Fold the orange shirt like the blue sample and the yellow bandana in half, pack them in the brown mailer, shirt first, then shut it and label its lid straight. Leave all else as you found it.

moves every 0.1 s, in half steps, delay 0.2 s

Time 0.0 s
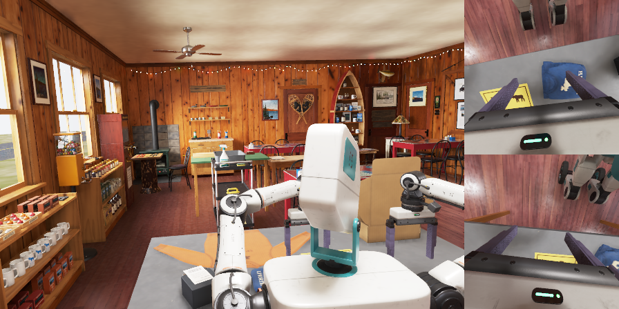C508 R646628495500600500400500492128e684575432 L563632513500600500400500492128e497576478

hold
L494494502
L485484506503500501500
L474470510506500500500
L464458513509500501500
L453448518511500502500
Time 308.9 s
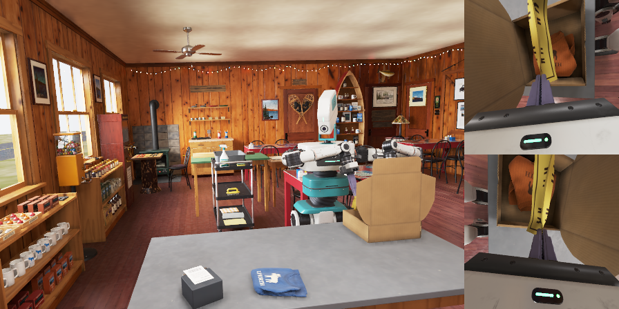C508 R665617652518593468512466407002e581564654 L717617659491593465488534593002e783574724

R512524442484500497500 L512526442482500498500
R510526441481500496500 L508526441482500498500
R508526441481500496500 L508524441481500496500
R505522447484500497500 L505522447482500498500e497504493
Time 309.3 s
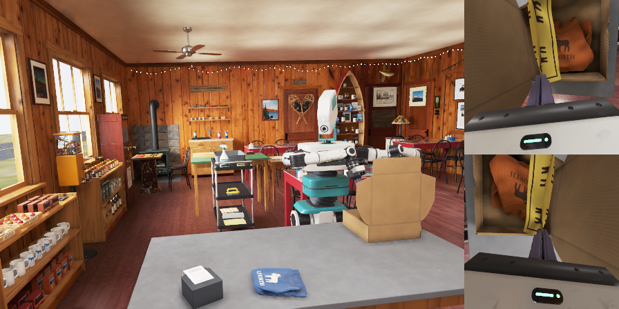C508 R671622641519589459512457411002e585566654 L723622648492589456489544589002e783577727

R504518454487500499500 L504520456485500499500e499506498
R504514464489500498500 L506514466489498498500e501508497
R502510478491500499500 L504510477493500498500
R500506489 L499504487496500500500
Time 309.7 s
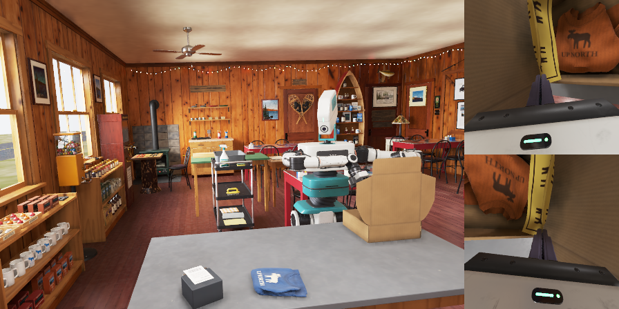C508 R673627630520583449511446416002e585569654 L725627636493583445490554583002e783579726

hold
R500500500
hold
hold
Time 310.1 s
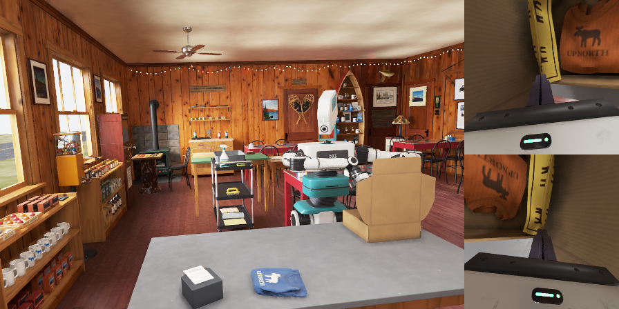C508 R673628626521581446511443419002e585571654 L725628633494581442490557581002e783580725

hold
hold
hold
hold
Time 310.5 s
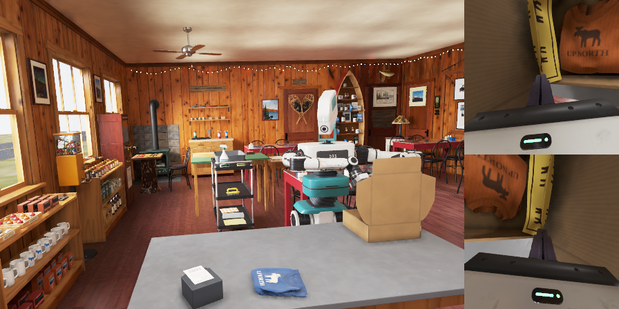C508 R673628626521581446511443419002e585571654 L725628633494581442490557581002e783580725

R501504497 L501504497
R500510496 L502508495
R502518493 L501514491
R503522490 L500520489
R505526490 L500526489501502502500
R503530490 L501528491
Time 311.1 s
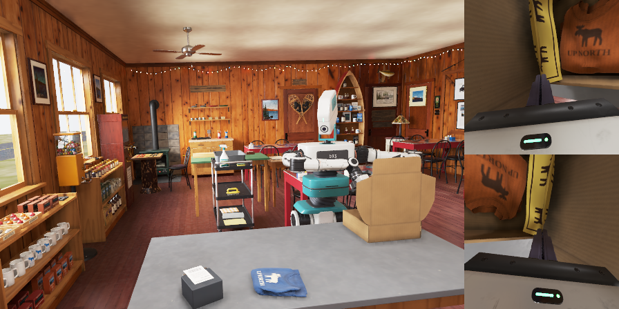C508 R673631626520581446511443419002e585572653 L725630632494581442489557581002e782580724

R502534493 L500530496
R501534497499500498500 L498530501
R500532504 L498524511
R497530510 L497518520
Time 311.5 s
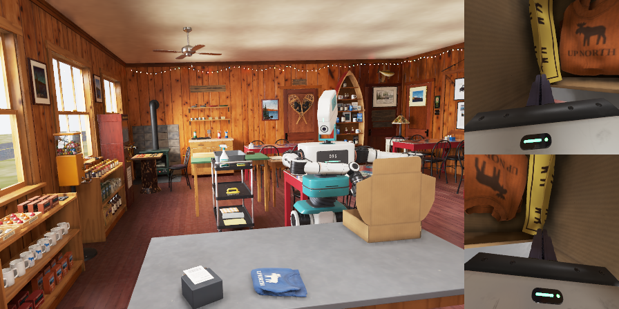C508 R674637623521581446511443419002e586575653 L725636630493581442490557582002e782582723

R498522518 L498510529503500501500
R497514527503500501500 L497504531
R496510534 L495502532504500499500
R495508536503500501500e502494499 L497502531504500499500
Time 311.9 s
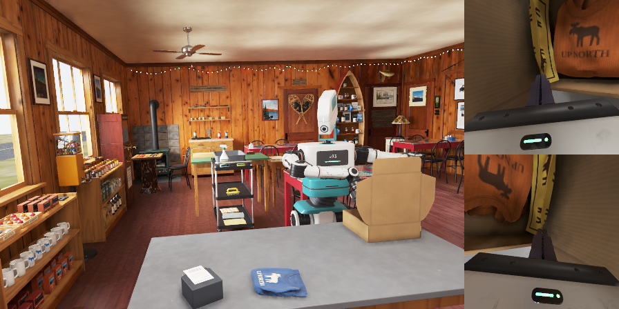C508 R674643626521581445510443419002e586579653 L725640634492582443489556582002e783583726

R496506534504500500500e500498500 L497504531504500500500
R498506533504500500500e504502500 L497508531
R495512532504500500500 L496512529503500501500
R494516530 L495516527504500500500
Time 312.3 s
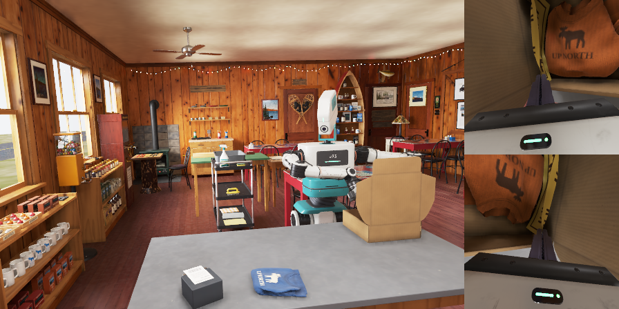C508 R673645633521583448511445417002e586579653 L724641641493583445490554583002e784582730

R496520529504500500500 L495518527504500500500
R498522529505500502500 L497520527504500500500
R495522527505500502500 L497520527504500500500
R495522527504500500500 L497518525504500500500
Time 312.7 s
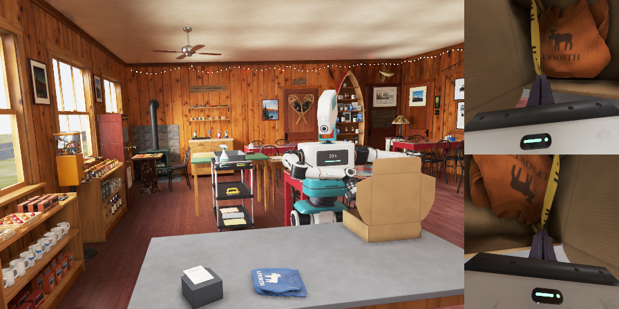C508 R672649640521584450511447416002e586581654 L723644648492584447489552585002e784582733

R495522527504500500500 L495518526505500502500
R497522527504500500500 L495520527505500502500
R497522527504500500500 L497520527506500500500
R496522529506500500500 L497518527506500500500
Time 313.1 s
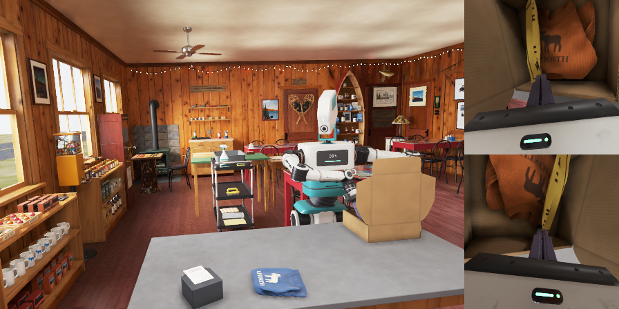C508 R671653646520586453511450414002e587584654 L722648653492586450489549586002e785582735

R496522529507500502500 L495518527506500500500
R496520529507500502500 L497518527507500502500
R497518527507500502500 L497518525507500502500
R498514522507500502500 L496514523507500502500
